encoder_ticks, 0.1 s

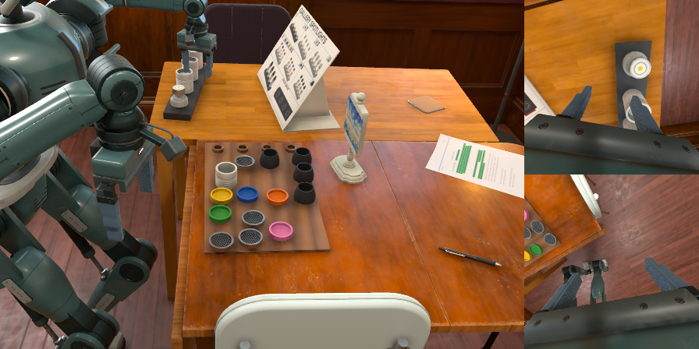R joints 109 67 -83 106 -75 111 -137, 399 -331 319, 1 0 -100, 0 -100 0, 110. L joints 94 117 -97 112 87 -88 -104, 225 561 132, 1 1 -100, -99 16 0, 67. Torso joints 338. Base. Camera 693 -911 838, -13 80 -58, 98 20 5
3290,2807,1108,3260,1192,3312,489,110,3120,3380,948,3324,3032,1052,868,67,338,0,0,2048

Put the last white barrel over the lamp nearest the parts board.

3293,2805,1110,3256,1194,3317,489,110,3102,3331,948,3400,3035,1066,1108,67,335,0,0,2048
